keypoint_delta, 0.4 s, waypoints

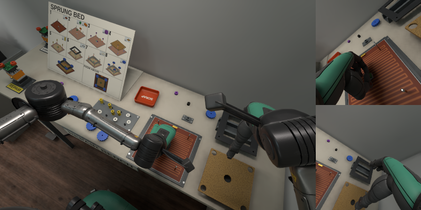R 209 362 167, 0 100 0, 52 0 85, 96, tips 15 -12 123, 21 106 124, 4 106 125, -13 107 122, -28 104 102. L 55 589 220, 2 100 0, -43 1 -90, 0, tips 17 -42 101, 20 -54 102, 7 -44 67, -10 -40 59, -21 -39 53. Base. Camera 603, 3 83 56, 100 -4 0

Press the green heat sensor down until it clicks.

R503501502499500499499500499 L501496499496499499496499499t501504504i499497504m500501503r500499502l500500503
